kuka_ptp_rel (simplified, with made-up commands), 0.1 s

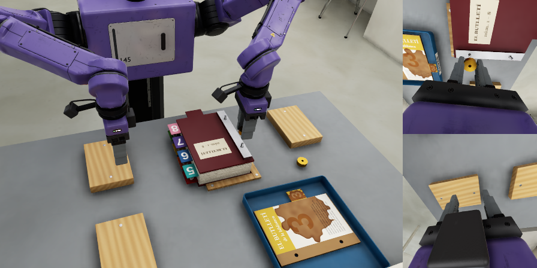R joints 133 36 54 107 -33 -89 -8, 470 -142 106, 0 0 -100, 100 0 0, 58. L joints 139 32 44 97 -24 -89 151, 511 178 130, -1 0 -100, -99 13 1, 28. Torso joints 616. Base. Camera 1090 -183 726, -68 28 -68, 33 94 6

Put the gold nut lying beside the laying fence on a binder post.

R: PTP_REL {A1 -0.04, A2 -0.01, A3 0.00, A4 -0.05, A5 0.00, A6 0.00, A7 -0.03}
L: PTP_REL {A1 -0.10, A2 -0.06, A3 -0.02, A4 -0.08, A5 -0.03, A6 0.07, A7 -0.06}
L: GRIP(0.0)
